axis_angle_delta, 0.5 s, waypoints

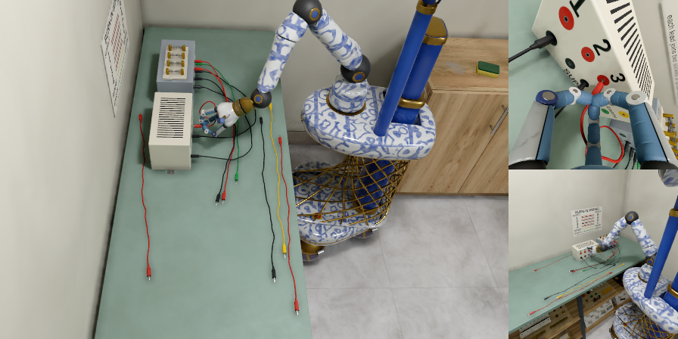R 606 222 93, 81 6 -58, 36 -84 41, 1, tips 0 -9 133, 5 3 131, -8 6 134. Base. Camera 438 1528 1397, -2 -65 -76, -100 -6 7

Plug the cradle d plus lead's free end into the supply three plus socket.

position: 1.5 0.2 0.1; rotation: 0.13 -0.93 0.35 4.5; gripper: 0.6; thumb: 0.0 1.6 -1.3; index: -1.6 -0.9 -1.5; middle: 2.0 -1.3 -1.9
base: 0.0 0.0 0.0
